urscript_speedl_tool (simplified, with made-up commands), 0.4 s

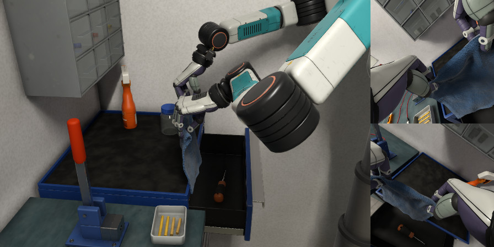R 6 440 984, 17 96 -21, -97 20 13, 0, tips 14 41 123, 20 53 121, 4 51 125, -12 48 119, -28 50 106. L -15 449 845, -28 96 4, 95 29 -12, 0, tips 15 -39 122, 19 -53 120, 5 -51 124, -13 -48 119, -28 -50 106. Camera 765, -1 45 89, 100 2 0

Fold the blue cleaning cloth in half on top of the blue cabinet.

right: speedl(in_tool([-0.003, 0.075, 0.019, -0.26, 0.01, -0.06]), a=5)
right: rq_move(255)
right: set_thumb([0.000, 0.000, 0.000])
right: set_index([0.000, 0.000, 0.000])
right: set_middle([0.000, 0.000, 0.000])
right: set_ring([0.000, 0.000, 0.000])
right: set_little([0.000, 0.000, 0.000])
left: speedl(in_tool([0.001, -0.051, 0.051, 0.20, 0.00, 0.00]), a=5)
left: rq_move(255)
left: set_thumb([0.000, 0.000, 0.000])
left: set_index([0.000, 0.000, 0.000])
left: set_middle([0.000, 0.000, 0.000])
left: set_ring([0.000, 0.000, 0.000])
left: set_little([0.000, 0.000, 0.000])
